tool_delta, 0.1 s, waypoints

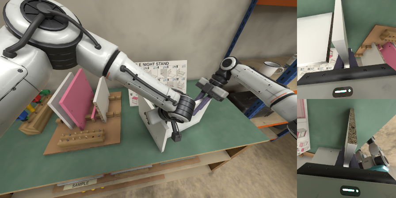R 225 433 362, -45 86 -24, 45 -1 -89, 15. L 14 421 336, -29 78 55, -89 -1 -46, 15. Base. Head 6 43. Camera 586, 0 69 73, 100 0 0

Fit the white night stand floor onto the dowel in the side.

R490501505501500500485 L500500501502500500485 B500500500 E499500
